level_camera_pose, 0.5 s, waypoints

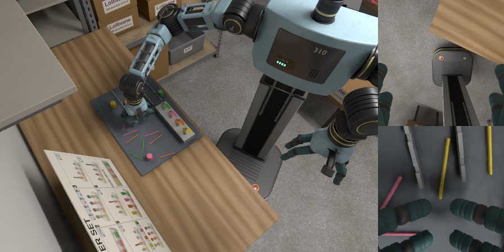R -176 943 615, 0 100 0, 88 0 48, 15, tips 19 -16 109, 19 16 109, -19 16 109, -19 -16 109. L 333 594 271, 0 100 0, -88 0 48, 112, tips 19 66 131, 19 -66 131, -19 -66 131, -19 66 131. Base. Camera 965, 3 85 53, 100 -4 0
R456736404500600500588500548015t500500500i500500500m500500500r500500500 L583649318500600500412500548112t500500500i500500500m500500500r500500500 B500500500

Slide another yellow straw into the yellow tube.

R456741404500600500588500548016r500499500
